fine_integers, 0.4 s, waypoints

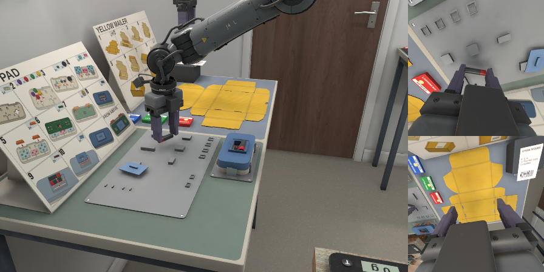R 370 -268 257, 0 0 -100, 0 -100 0, 94. L 316 147 42, 0 0 -100, 51 86 0, 48. Base. Camera 9 964 470, 21 -87 -45, -97 -24 0
36968,-26846,25684,-31415,-4,2,9400,31593,14672,4198,8374,30264,-25,4798,0,0,0

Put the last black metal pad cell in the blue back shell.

36990,-26821,25673,-31416,-2,0,9400,28380,15091,7840,14641,27759,-8,4235,-10,-30,-1
